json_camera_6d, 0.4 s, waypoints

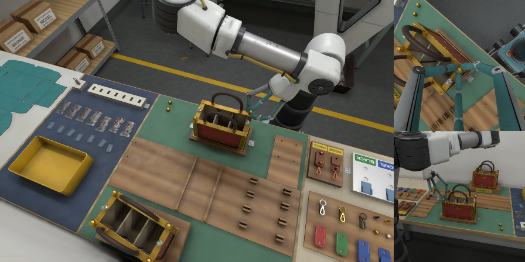R 190 -69 738, -35 35 87, 92 33 23, 11, tips 0 -11 199, 10 5 198, -12 5 198. Base. Camera 740, -4 -52 -86
{"arm": {"position": [0.190, -0.069, 0.738], "rotation": [0.205, -0.875, 0.439, 0.915, 0.330, 0.231], "gripper": 0.011, "thumb": [0.000, -0.011, 0.199], "index": [0.010, 0.005, 0.198], "middle": [-0.012, 0.005, 0.198]}, "base": [0.000, 0.000, 0.000]}

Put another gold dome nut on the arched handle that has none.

{"arm": {"position": [0.190, -0.069, 0.739], "rotation": [-0.275, -0.924, 0.267, 0.895, -0.145, 0.422], "gripper": 0.012, "thumb": [0.000, -0.012, 0.199], "index": [0.011, 0.005, 0.198], "middle": [-0.013, 0.005, 0.199]}, "base": [0.000, 0.000, 0.000]}
